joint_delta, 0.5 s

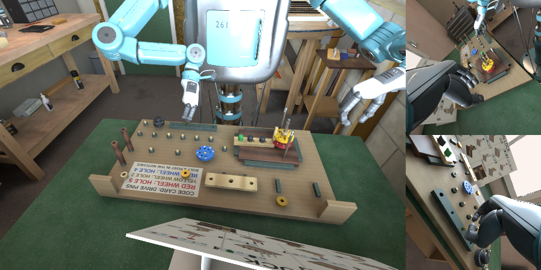R joints 63 37 -108 132 4 -100 86, 356 -147 861, 14 -28 -95, 98 19 9, 1, tips 18 34 104, 19 57 105, 6 44 72. L joints 39 48 -15 92 87 -95 -58, 459 322 981, 0 1 -100, -20 98 1, 28, tips 15 -25 125, 24 -68 126, 6 -68 125. Torso joints 343. Base. Camera 925 5 1306, -74 -12 -66, -14 99 -3

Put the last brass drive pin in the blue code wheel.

R482508489479479512508506t500497503i498506502m500500502 L500500500500500500500499t500500500i500500500m500500500 B500500500
